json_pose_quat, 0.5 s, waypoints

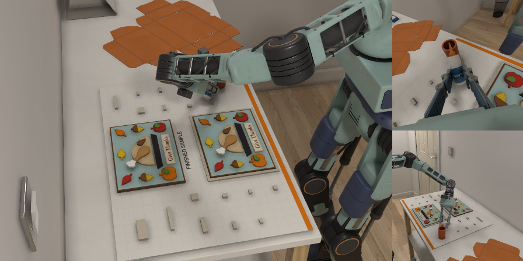R 428 -204 45, -48 -55 -69, -76 65 0, 30. Base. Camera 711 1060 1018, -14 -74 -66, -98 20 -1
{"arm": {"position": [0.428, -0.204, 0.045], "rotation": [0.359, 0.382, -0.836, 0.163], "gripper": 0.030}, "base": [0.000, 0.000, 0.000]}

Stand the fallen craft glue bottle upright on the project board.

{"arm": {"position": [0.424, -0.207, 0.145], "rotation": [0.312, 0.382, -0.859, 0.137], "gripper": 0.024}}
